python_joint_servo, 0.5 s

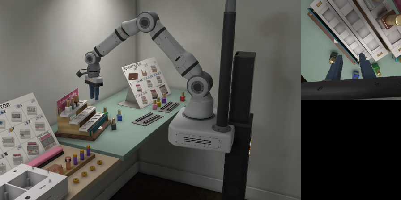R joints 1 38 91 0 51 -62, 647 -10 187, 0 1 -100, 87 -49 0, 34. Torso joints 570. Camera -242 1734 807, 29 -90 -31, -95 -31 1
arm.servo_j([0.018, 0.657, 1.592, 0.007, 0.888, -1.079])
arm.gripper.move(0.034)
torso.move(0.570)

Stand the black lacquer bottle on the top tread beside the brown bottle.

arm.servo_j([0.052, 0.590, 1.917, 0.006, 0.636, -2.096])
